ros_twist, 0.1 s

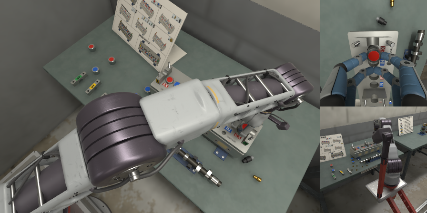R 900 -320 1037, 0 0 -100, -100 0 0, 29, tips 18 -21 147, 18 23 147, -18 6 142, -18 -6 142. Base. Camera 558 -249 1639, 32 28 -91, 65 -76 -1

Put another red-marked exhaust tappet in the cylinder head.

twist: {linear: {x: 0.002, y: -0.004, z: -0.009}, angular: {x: 0.00, y: 0.00, z: 0.00}}
gripper: {position: 0.014}
thumb: {thumb_x: 0.000, thumb_y: 0.000, thumb_z: 0.000}
index: {index_x: 0.000, index_y: 0.000, index_z: 0.000}
middle: {middle_x: 0.000, middle_y: 0.000, middle_z: 0.000}
ring: {ring_x: 0.000, ring_y: 0.000, ring_z: 0.000}
cmd_vel: {linear: {x: 0.000, y: 0.000}, angular: {z: 0.00}}
